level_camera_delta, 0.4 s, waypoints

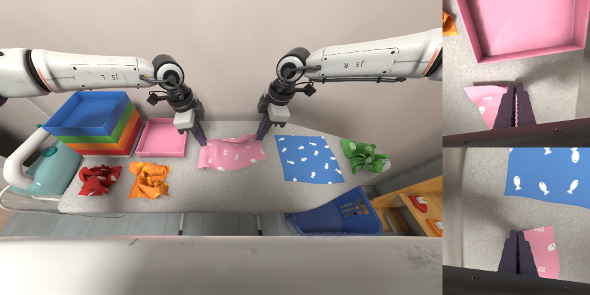R 144 428 353, -9 100 0, 0 0 -100, 2. L -67 429 330, 21 98 -1, 1 0 100, 5. Base. Head 0 55. Camera 1345, 0 82 57, 100 0 0

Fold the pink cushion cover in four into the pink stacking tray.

R503460506500499509498 L500457510500499500501 B500500500 E500500
